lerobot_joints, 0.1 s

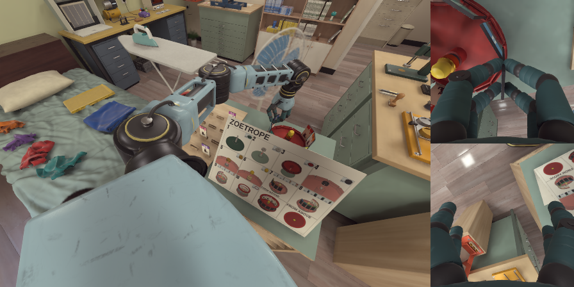R joints 128 54 -106 110 -64 97 144, 418 -216 355, 0 0 -100, 0 100 0, 112, tips 19 -66 131, 19 66 131, -19 66 131, -19 -66 131. L joints 79 42 -81 59 -97 86 116, 594 337 139, 1 -1 -100, -17 99 -1, 0, tips 18 8 130, 19 -6 131, -19 -6 131, -19 8 130. Torso joints 752. Base. Head 59 54. Camera 92 63 622, 30 50 -81, 85 -52 0
{"right_j1.pos": 128.2, "right_j2.pos": 54.5, "right_j3.pos": -106.0, "right_j4.pos": 110.0, "right_j5.pos": -64.5, "right_j6.pos": 97.4, "right_j7.pos": 144.0, "right_grip.pos": 100, "right_thumb_x.pos": 18.6, "right_thumb_y.pos": -65.9, "right_thumb_z.pos": 131.2, "right_index_x.pos": 18.6, "right_index_y.pos": 65.7, "right_index_z.pos": 131.2, "right_middle_x.pos": -18.6, "right_middle_y.pos": 65.7, "right_middle_z.pos": 131.2, "right_ring_x.pos": -18.6, "right_ring_y.pos": -65.7, "right_ring_z.pos": 131.2, "left_j1.pos": 79.0, "left_j2.pos": 41.8, "left_j3.pos": -81.2, "left_j4.pos": 58.7, "left_j5.pos": -97.5, "left_j6.pos": 86.1, "left_j7.pos": 116.3, "left_grip.pos": 0, "left_thumb_x.pos": 18.4, "left_thumb_y.pos": 8.4, "left_thumb_z.pos": 129.8, "left_index_x.pos": 18.6, "left_index_y.pos": -5.6, "left_index_z.pos": 130.7, "left_middle_x.pos": -18.6, "left_middle_y.pos": -6.3, "left_middle_z.pos": 130.6, "left_ring_x.pos": -18.6, "left_ring_y.pos": 7.6, "left_ring_z.pos": 130.5, "t1.pos": 751.8, "forward.pos": 0.0, "left.pos": 0.0, "turn_left.pos": 0.0, "pan.pos": 58.6, "tilt.pos": 54.0}

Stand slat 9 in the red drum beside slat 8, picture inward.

{"right_j1.pos": 128.2, "right_j2.pos": 54.5, "right_j3.pos": -106.0, "right_j4.pos": 110.0, "right_j5.pos": -64.5, "right_j6.pos": 97.4, "right_j7.pos": 144.0, "right_grip.pos": 100, "right_thumb_x.pos": 18.6, "right_thumb_y.pos": -65.8, "right_thumb_z.pos": 131.2, "right_index_x.pos": 18.6, "right_index_y.pos": 65.7, "right_index_z.pos": 131.2, "right_middle_x.pos": -18.6, "right_middle_y.pos": 65.7, "right_middle_z.pos": 131.2, "right_ring_x.pos": -18.6, "right_ring_y.pos": -65.7, "right_ring_z.pos": 131.2, "left_j1.pos": 78.1, "left_j2.pos": 41.8, "left_j3.pos": -81.3, "left_j4.pos": 58.8, "left_j5.pos": -97.5, "left_j6.pos": 85.0, "left_j7.pos": 116.7, "left_grip.pos": 0, "left_thumb_x.pos": 18.4, "left_thumb_y.pos": -5.6, "left_thumb_z.pos": 122.9, "left_index_x.pos": 18.6, "left_index_y.pos": 17.4, "left_index_z.pos": 116.7, "left_middle_x.pos": -18.6, "left_middle_y.pos": 17.0, "left_middle_z.pos": 116.1, "left_ring_x.pos": -18.6, "left_ring_y.pos": -16.3, "left_ring_z.pos": 116.3, "t1.pos": 751.8, "forward.pos": 0.2, "left.pos": -0.1, "turn_left.pos": 0.0, "pan.pos": 58.5, "tilt.pos": 53.9}
